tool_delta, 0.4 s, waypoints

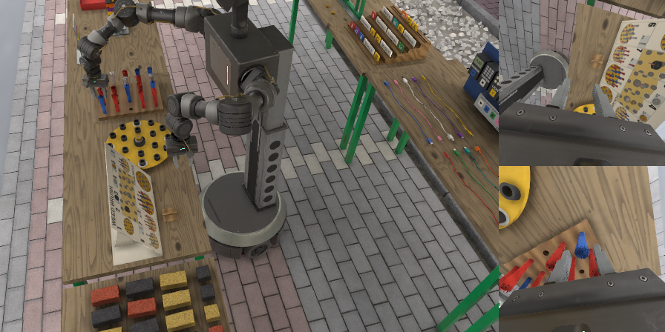R -681 1407 1659, 0 100 0, -100 0 -1, 42. L -194 1220 1063, 0 100 0, -97 0 -25, 42. Base. Camera 2343, 3 75 66, 100 -4 0

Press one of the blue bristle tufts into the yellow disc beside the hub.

R500501542500500500500 L500500500
